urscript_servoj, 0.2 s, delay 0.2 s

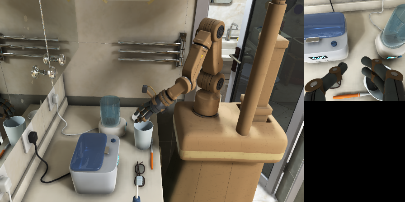R joints -47 9 143 94 -41 59, 352 126 1043, 72 -7 -69, -8 -100 2, 22, tips 0 -18 122, 10 17 123, -10 18 123. Torso joints 512. Camera 352 974 1608, -5 -86 -50, -100 3 5
servoj([-0.8211, 0.1641, 2.4932, 1.6445, -0.7123, 1.0250])
rq_move(203)
set_thumb([0.000, -0.018, 0.122])
set_index([0.010, 0.017, 0.123])
set_middle([-0.010, 0.018, 0.123])
set_torso([0.512])

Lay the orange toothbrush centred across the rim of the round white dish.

servoj([-0.7332, 0.1613, 2.4635, 1.2458, -0.4895, 0.9522])
